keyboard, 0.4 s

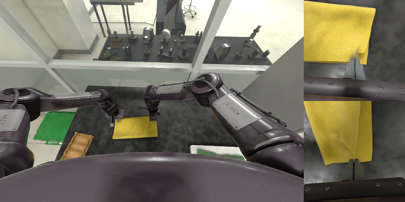R 12 764 319, 4 99 -12, -3 12 99, 2. L -237 769 321, -1 100 3, -100 -1 -2, 2. Base. Head 0 58. Camera 1621, 0 85 53, 100 0 0

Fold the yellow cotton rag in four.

R> a1 f29 w26 k1 x2 L> a1 f25 w24 k2 q1 x2
